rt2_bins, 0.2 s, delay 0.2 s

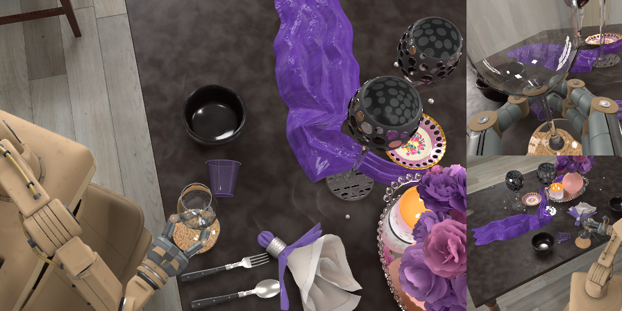R 116 -391 144, 97 -23 -5, -24 -95 -18, 7, tips 0 -12 122, 10 11 123, -10 8 123. Camera -191 -575 1316, 36 14 -92, 41 -91 2

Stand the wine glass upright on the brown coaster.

0 129 130 115 128 128 128 255 128 128 128 128 128 128 128 128 128
